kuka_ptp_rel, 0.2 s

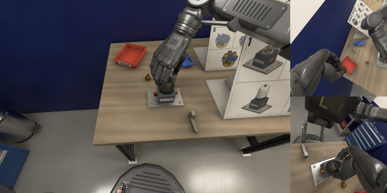R joints 109 19 -87 79 134 -93 -81, 447 -15 941, 0 -1 -100, -81 58 0, 48, tips 14 15 125, 21 77 126, 4 79 126, -12 71 122, -28 73 109. L joints 139 42 -90 79 108 -85 12, 541 200 1172, 0 0 -100, -86 50 0, 21, tips 15 -28 124, 21 -63 126, 3 -64 125, -13 -58 121, -28 -59 110. Torso joints 175. Base. Head 9 45. Camera 159 14 1244, 56 11 -82, 15 -99 -3

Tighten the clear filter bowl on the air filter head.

R: PTP_REL {A1 2.96, A2 7.55, A3 -2.98, A4 11.38, A5 -4.32, A6 17.09, A7 22.72}
R: GRIP(31.8)
R: SET_thumb({thumb_x 0.4, thumb_y 3.7, thumb_z -0.5})
R: SET_index({index_x -0.7, index_y -3.0, index_z -0.3})
R: SET_middle({middle_x 0.2, middle_y -1.3, middle_z -0.1})
L: PTP_REL {A1 0.11, A2 0.03, A3 0.06, A4 -0.04, A5 0.03, A6 -0.10, A7 -0.03}
L: GRIP(5.9)
